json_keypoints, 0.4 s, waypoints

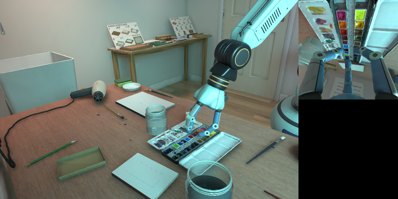R 503 -190 54, 38 -22 -90, 51 86 1, 32, tips 0 -24 147, 21 12 147, -21 12 147. Base. Camera 964 163 409, -58 -71 -39, -76 65 -7
{"arm": {"points": [457.5, -164.2, 161.5, 489.8, -212.5, 53.3, 516.6, -167.7, 53.8], "thumb": [0.0, -24.1, 146.8], "index": [21.0, 12.0, 147.0], "middle": [-20.9, 11.5, 146.6]}, "base": [0.0, 0.0, 0.000]}

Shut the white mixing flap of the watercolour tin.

{"arm": {"points": [447.9, -181.5, 174.2, 477.5, -218.9, 60.8, 517.4, -184.8, 72.8], "thumb": [0.0, -25.1, 146.8], "index": [20.9, 11.7, 146.8], "middle": [-22.1, 12.1, 146.6]}, "base": [0.2, -0.1, 0.000]}
